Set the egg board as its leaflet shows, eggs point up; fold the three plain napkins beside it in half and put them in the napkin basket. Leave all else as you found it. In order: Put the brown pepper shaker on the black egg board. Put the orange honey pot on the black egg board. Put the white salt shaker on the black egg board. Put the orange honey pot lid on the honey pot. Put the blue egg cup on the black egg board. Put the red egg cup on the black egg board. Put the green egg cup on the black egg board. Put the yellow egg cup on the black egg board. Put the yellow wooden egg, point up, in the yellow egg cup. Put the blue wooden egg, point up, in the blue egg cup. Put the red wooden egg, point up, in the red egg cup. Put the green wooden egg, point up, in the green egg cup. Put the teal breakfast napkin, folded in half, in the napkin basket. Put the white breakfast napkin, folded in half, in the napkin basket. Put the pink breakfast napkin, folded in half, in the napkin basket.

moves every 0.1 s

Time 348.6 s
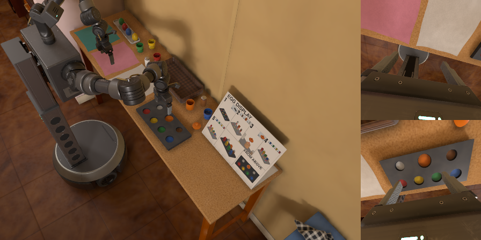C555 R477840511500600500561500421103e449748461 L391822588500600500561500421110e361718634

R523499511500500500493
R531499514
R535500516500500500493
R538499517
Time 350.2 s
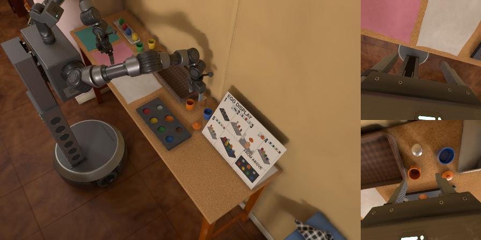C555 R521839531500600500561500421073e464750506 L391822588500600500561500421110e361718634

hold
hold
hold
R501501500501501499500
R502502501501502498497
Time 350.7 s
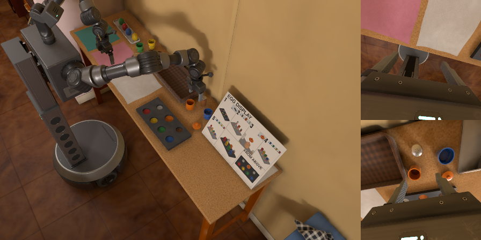C555 R522839531501600500560500420073e464750505 L391822588500600500561500421110e361719634

R504503503501503497500
R505505505502505496500
R507507506503506495500
R508507506504507494500
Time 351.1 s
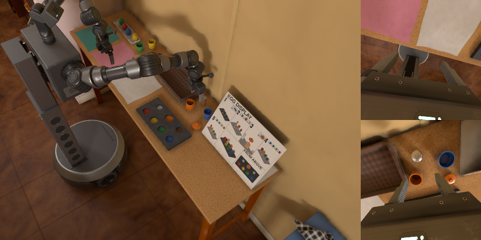C555 R524842533507600503554499416070e465752503 L391822588500600500561500421110e361719634

R509507507504507493500
R509508507504507493500
R509508506504508493497
R509508506504508493500
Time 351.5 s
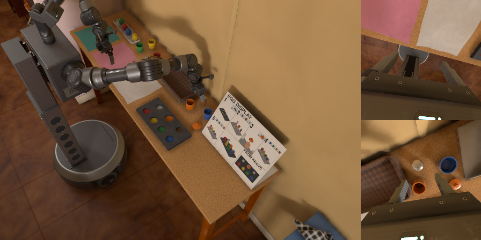C555 R528845536518598508544499410069e465754499 L391822588500600500561500421110e361718634

R508508506503507493500
R508507507503507493500
R509508506504507493500
R509511505504507493500
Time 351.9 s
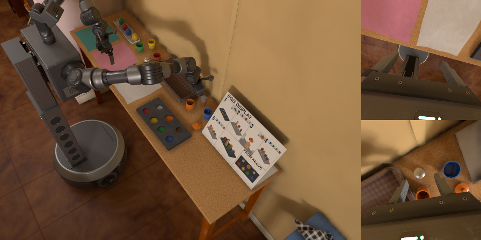C555 R532849538529595510534500406067e466758496 L391822588500600500561500421110e361718634

R509516505502505495500
R509520505501503498500
R508523504501501499500e505510515
R507523503e503502521
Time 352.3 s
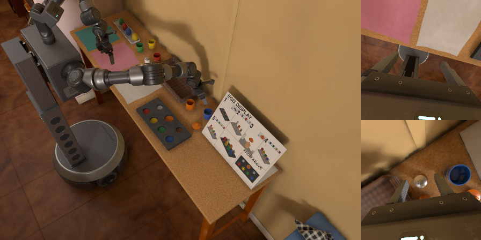C555 R536858540533594511530500405067e468762499 L391822588500600500561500421110e361719634

R506520502e501497526
R505515502e500495527
R503510501e499495522
R501506500e499496516
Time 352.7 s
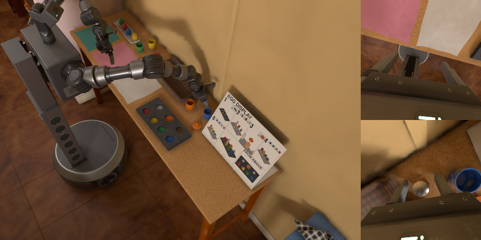C555 R538864541533594511530500405067e468761510 L391822588500600500561500421110e361718634

hold
hold
hold
R500499500500500500496
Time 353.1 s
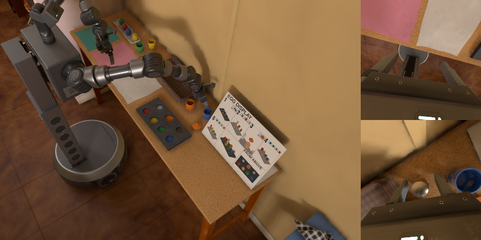C555 R538864541533594511530501405067e468760512 L391822588500600500561500421110e361718634

hold
R500500500500500500496
hold
R500500500500500500496
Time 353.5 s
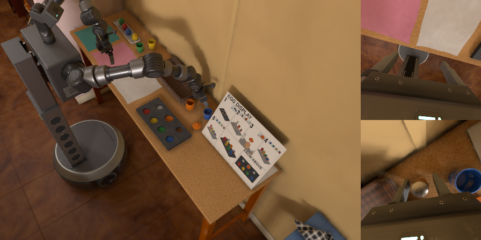C555 R538864541533594511530501405055e468761512 L391822588500600500561500421110e361718634

hold
R499500501500500500496
hold
R500499500500500500496
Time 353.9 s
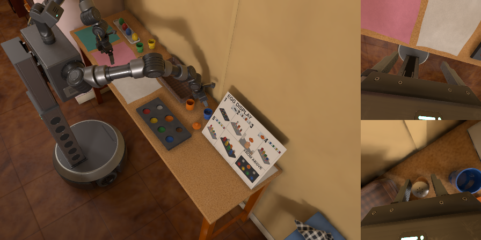C555 R538864541533594511530501405047e468761512 L391822588500600500561500421110e361718634

hold
R500500500500500500496
hold
R500500500500500500496
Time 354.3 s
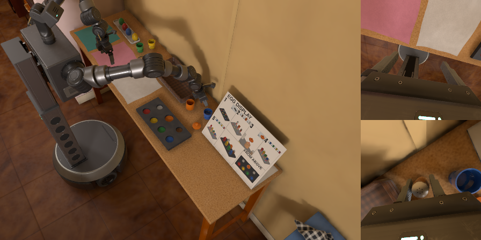C555 R538864541533594511530501405043e468761512 L391822588500600500561500421110e361718634

hold
R499499500500500500496
hold
R500500500500500500496
hold
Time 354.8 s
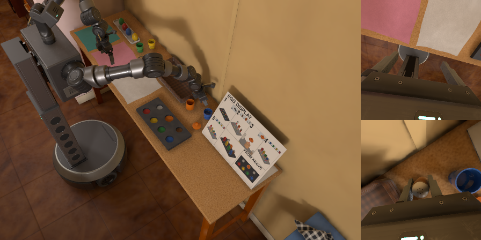C555 R538864541533594511530501405036e468761512 L391822588500600500561500421110e361718634

hold
hold
R500495500
R499489500
R499479499e497489489
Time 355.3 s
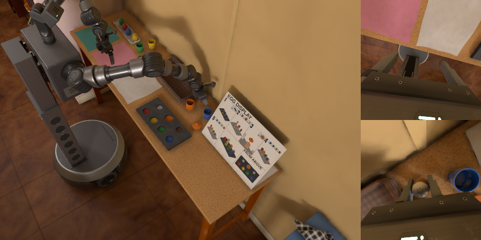C555 R538862541532594511530501405035e467759512 L391822588500600500561500421110e361718634

R498469499e496487483
R496464496e494484479
R493466491e493484475
R487474483e493487468
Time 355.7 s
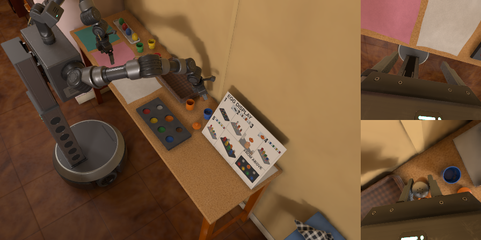C555 R535847538533594511530501405035e465753502 L391822588500600500561500421110e361719634

R481485475
R477494468
R474498465
R473500464
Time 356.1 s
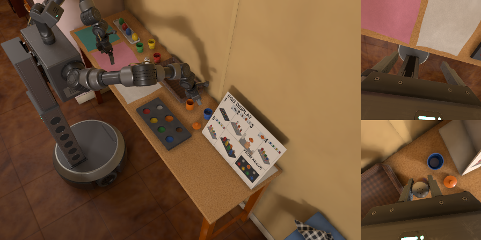C555 R525845524533594511530501405035e460748485 L391822588500600500561500421110e361719634

R473500464
R473499464
R473499463
R473500463
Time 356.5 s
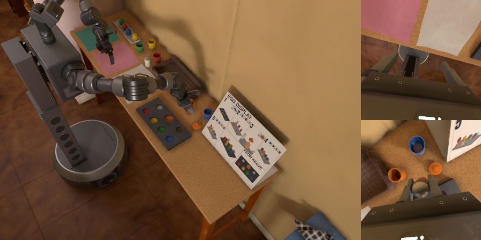C555 R515844510533594511530501405035e452749466 L391822588500600500561500421110e361719634

R473501463499500500500
R476503467e478510464
R479507472e481511471
R484511478
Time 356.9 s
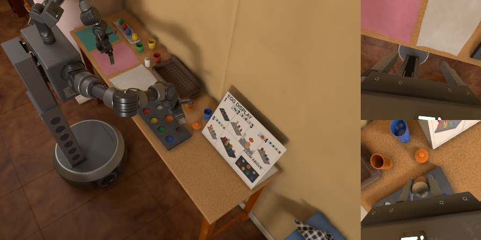C555 R505846496533594511530500405035e443754449 L391822588500600500561500421110e361719634

R489513485
R494510490
R496507494
hold
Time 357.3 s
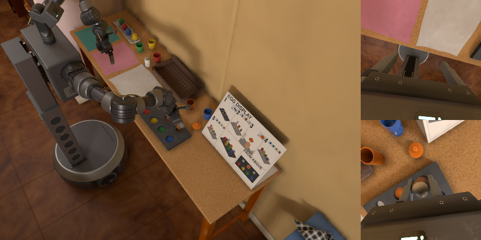C555 R502851491533594511530500405035e440758444 L391822588500600500561500421110e361719634

hold
hold
hold
R500501500
R499503500
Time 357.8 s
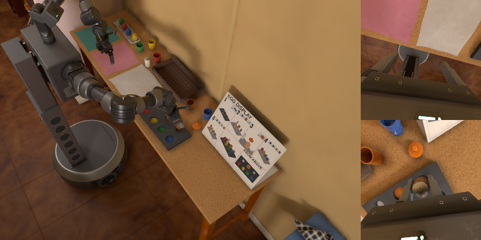C555 R502851491533594510530500405035e440758444 L391822588500600500561500421110e361719634

R499507500
R499510500
R499510500
R499508500
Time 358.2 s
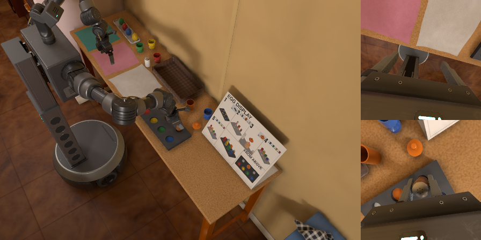C555 R501855491533594510530500405035e441761444 L391822588500600500561500421110e361719634

R499505500
R499502501
hold
hold
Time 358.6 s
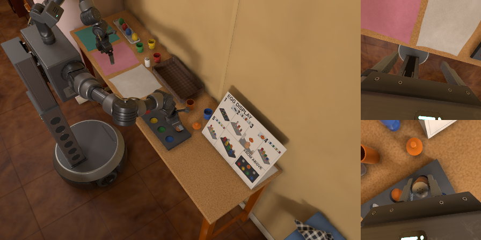C555 R501857491533594510530500405035e441762444 L391822588500600500561500421110e361719634

R500500500
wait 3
R500500501
R500502501
R500504500
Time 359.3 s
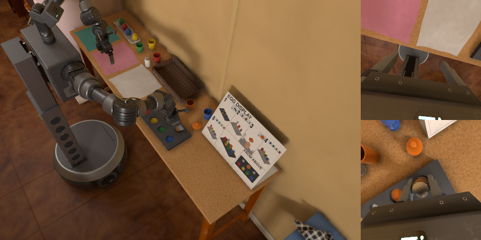C555 R501857491533594510530500405035e442763444 L391822588500600500561500421110e361719634

R500504500
R500504500
R500504501
R500504501
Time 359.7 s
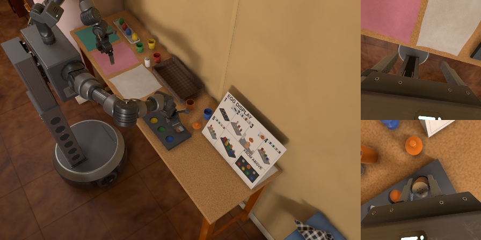C555 R502859491533594510530500405035e442764444 L391822588500600500561500421110e361719634

R500504500
R500504500
R500504500
R500504500
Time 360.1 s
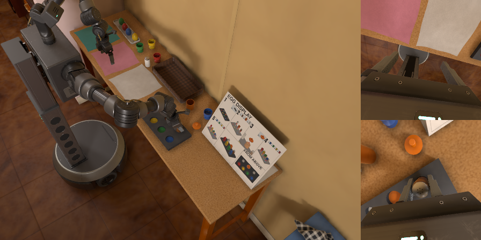C555 R502861491533594510530500405035e443766444 L391822588500600500561500421110e361719634

R499505500
R500499500
hold
R500500500
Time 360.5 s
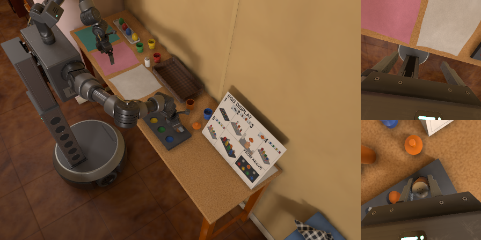C555 R502861491533594510530500405035e443766444 L391823588500600500561500421110e361719634

R499500500
hold
hold
R500500500500500501521
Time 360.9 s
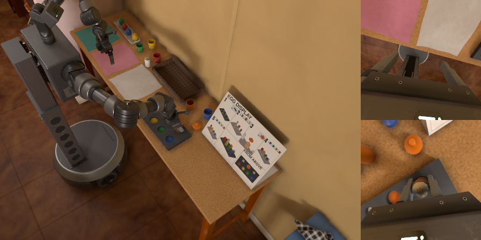C555 R502861491533594510530500405035e443766444 L391822588500600500561500421110e361719634

hold
R500500500500500500500
hold
hold
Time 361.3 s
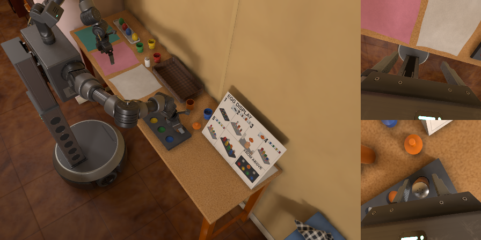C555 R502861491532594511530500405056e443766444 L391822588500600500561500421110e361719634

hold
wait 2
R499494500
R498488500500500500503
R497478500
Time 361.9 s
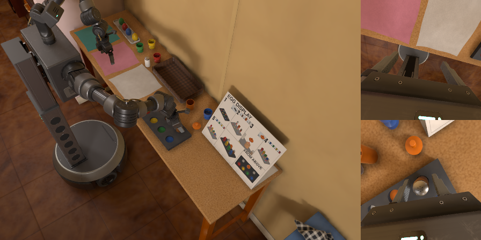C555 R501858491532594511530500405058e442764444 L391822588500600500561500421110e361719634

R497470500500500500506
R498467502499498500500
R498471505499495500500
R501483509498491501500
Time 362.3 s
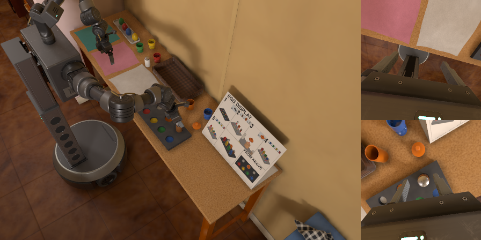C555 R500847492532594511533500406062e439756444 L391822588500600500561500421110e361719634

R504493513497487502500
R505500516496485503500
R506501517496485503503
R505501517496485503500
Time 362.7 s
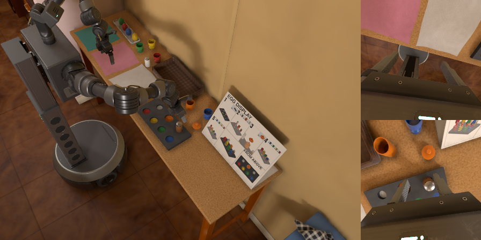C555 R503845499525596512554496416064e444752451 L391822588500600500561500421110e361719634

R505500517497485502500
R504500516497485502500
R505500516497485502500
R505500516496485503500
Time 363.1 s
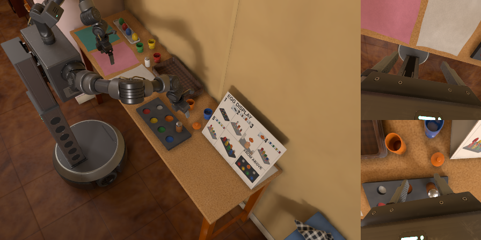C555 R505845506519597512572494431065e449748461 L391822588500600500561500421110e361719634

R505500516496485503500
R505500516497485502500
R504501517497485502500
R504501516497485502500
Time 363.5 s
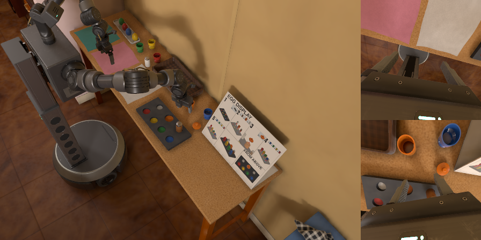C555 R507846513513599510586494449065e454745472 L391822588500600500561500421110e361719634

R505500516496485503503
R505500516496485503500
R505500516497485502500
R505500515497485502500
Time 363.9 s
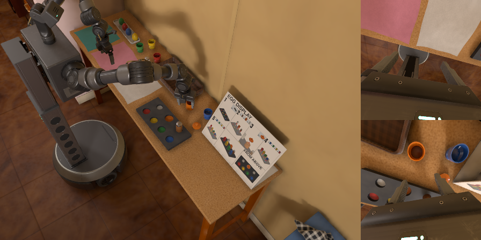C555 R509846520507599507595495470068e457743483 L391822588500600500561500421110e361719634

R505500515497485502500
R505500515496485502500
R505501515496485502500
R505501516496485503500
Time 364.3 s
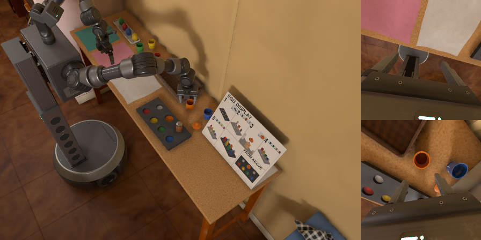C555 R511846525503600503599497489068e460743495 L391822588500600500561500421110e361719634

R505502516497485502500e506506525
R505507515498485501500e506509520
R505512513499485501500
R505517511499487500500
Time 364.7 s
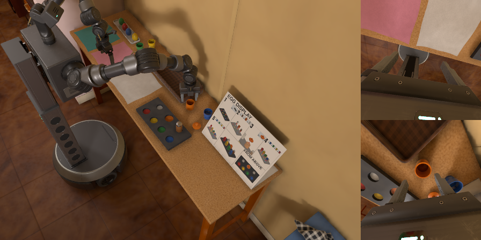C555 R513850532500600500599500514068e462746505 L391822588500600500561500421110e361719634

R504522509500489500500
R502525506
R501525502
R500523500500500499500
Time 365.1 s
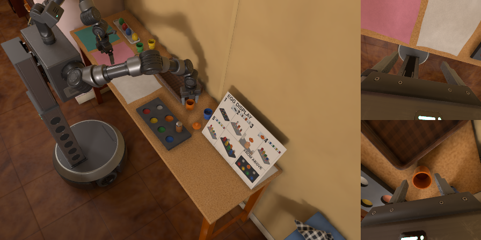C555 R514861534500600500598500522068e465753509 L391822588500600500561500421110e361719634

R500518500
R500512501
R500507501
hold
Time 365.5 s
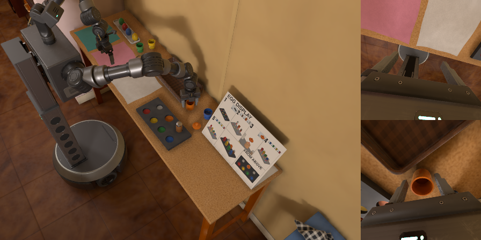C555 R514865535500600500598500522068e467757510 L391822588500600500561500421110e361719634

hold
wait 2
R500500500500500500496
hold
hold
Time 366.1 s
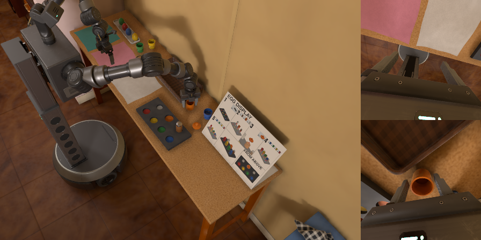C555 R514866535500600500598500522064e467757510 L391822588500600500561500421110e361719634

R499500500500500500496
hold
R500499500500500500496
hold
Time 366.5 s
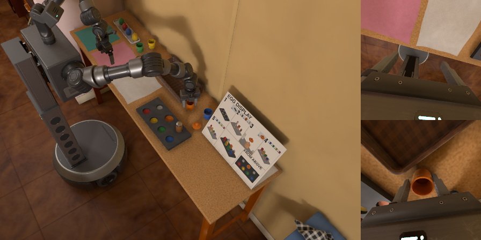C555 R514866535500600500598500522056e467757510 L391822588500600500561500421110e361719634

R500500500500500500496
hold
R499500500500500500496
hold
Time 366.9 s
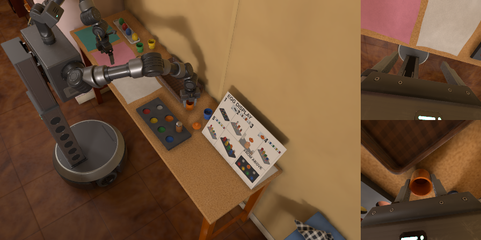C555 R514866535500600500598500522049e467757510 L391822588500600500561500421110e361719634

R500499500500500500496
hold
R500500500
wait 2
R500495500
R500490500
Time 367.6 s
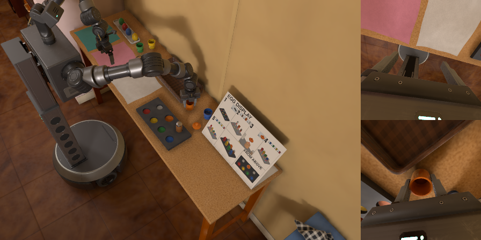C555 R514865535500600500598500522049e466757510 L391822588500600500561500421110e361719634

R500481500
R498474500
R495472497
R489475492e493482485
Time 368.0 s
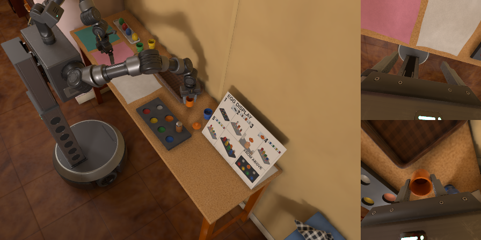C555 R513856534501600500598499522049e464750508 L391822588500600500561500421110e361719634

R481483485500500501500e493486473
R475492480
R471497477
R469498476
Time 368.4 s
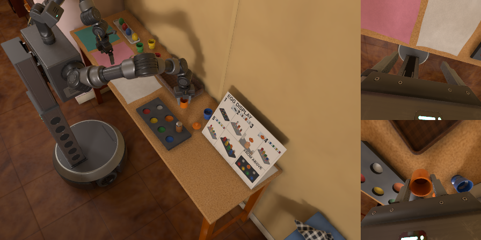C555 R504851526500600500598500522049e461744495 L391822588500600500561500421110e361719634

R468498476
R469498476
R472499478
R474501480
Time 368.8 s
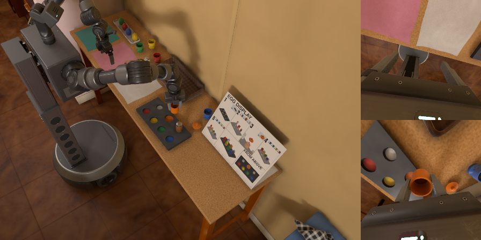C555 R492850517500600500598500522049e455741480 L391822588500600500561500421110e361719634

R480504485
R487508490
R492508494
R495506496
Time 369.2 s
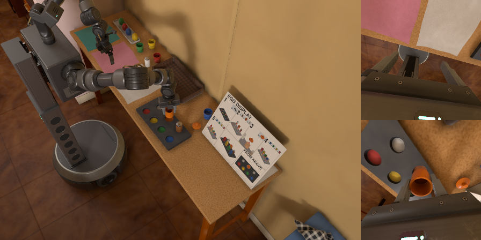C555 R485853511500600500598500522049e453743474 L391822588500600500561500421110e361719634

hold
hold
hold
hold
hold
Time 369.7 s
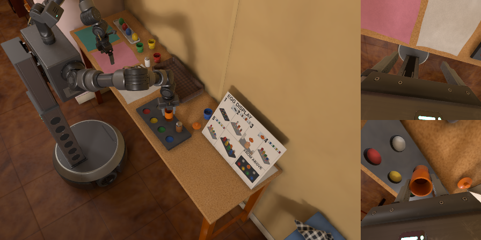C555 R484854510500600500598500522049e453743474 L391822588500600500561500421110e361719634

hold
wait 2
R500502500
R500506500
R500509500
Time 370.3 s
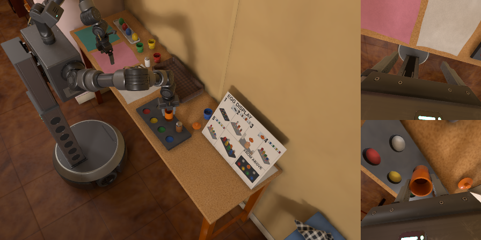C555 R484855510500600500598500522049e454744474 L391822588500600500561500421110e361719634

R500509501
R500507501
R500504500
R500502500
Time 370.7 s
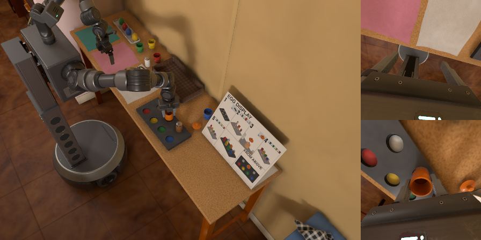C555 R484858510500600500598500522049e455746474 L391822588500600500561500421110e361719634

R500500500
hold
hold
hold
R500502500
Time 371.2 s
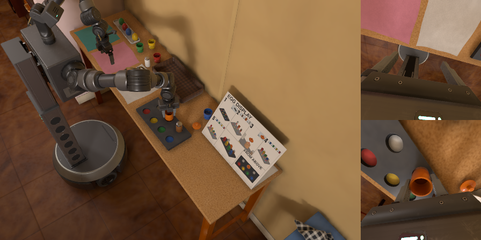C555 R484858510500600500598500522049e455746474 L391822588500600500561500421110e361719634

R500504500
R499505500
R499504500
R500504501
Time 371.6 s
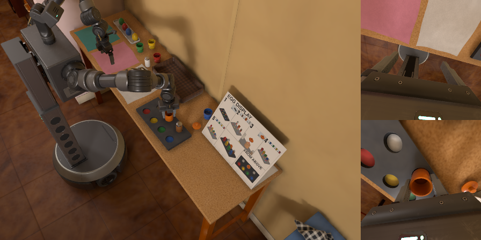C555 R484861510500600500598500522049e456747475 L391822588500600500561500421110e361719634

R500505501
R499505500
R499504500
R500504500
